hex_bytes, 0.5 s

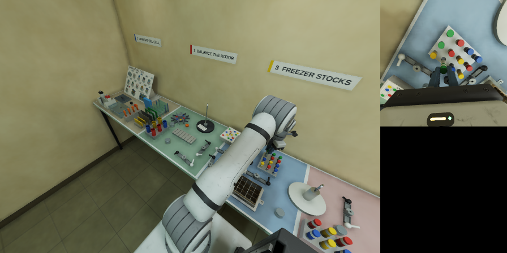R 484 693 549, 0 100 1, 11 1 -99, 17. Base. Camera 1581, 0 67 74, 100 0 0

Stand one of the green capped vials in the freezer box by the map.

4E5C376D07EC804805E3A800800800
